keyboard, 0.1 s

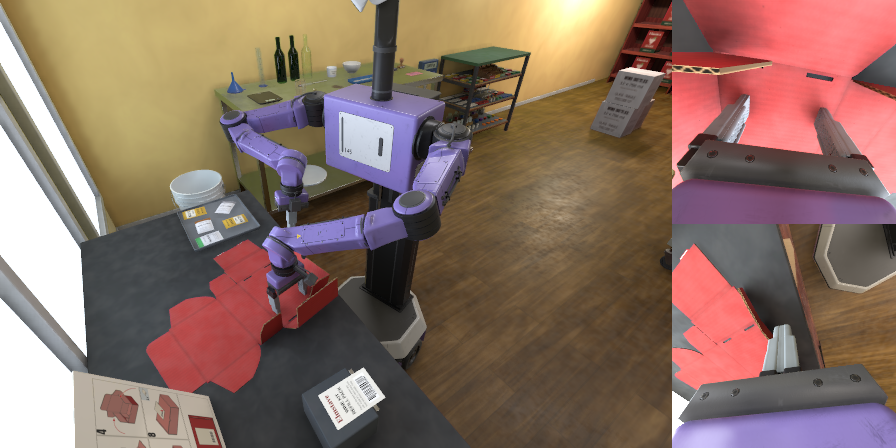R -156 656 855, -10 99 -10, 91 13 39, 0. L -145 748 631, 0 100 0, -70 0 -71, 87. Base. Camera 763, -1 61 80, 100 2 0

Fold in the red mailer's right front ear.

R> a2 f9 e1
